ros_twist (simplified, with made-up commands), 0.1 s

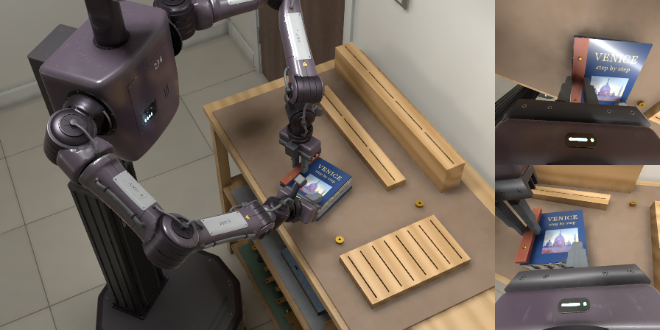R 482 157 75, 25 82 -52, 96 -30 0, 0. L 399 242 82, 0 0 -100, 95 -30 0, 21. Base. Camera 874 -925 1498, -32 59 -74, 90 42 -6

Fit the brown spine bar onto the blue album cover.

right_twist: {linear: {x: 0.000, y: 0.000, z: 0.000}, angular: {x: 0.00, y: 0.00, z: 0.00}}
right_gripper: {position: 0.000}
left_twist: {linear: {x: -0.003, y: 0.001, z: -0.020}, angular: {x: 0.00, y: 0.00, z: 0.00}}
left_gripper: {position: 0.016}
cmd_vel: {linear: {x: 0.000, y: 0.000}, angular: {z: 0.00}}
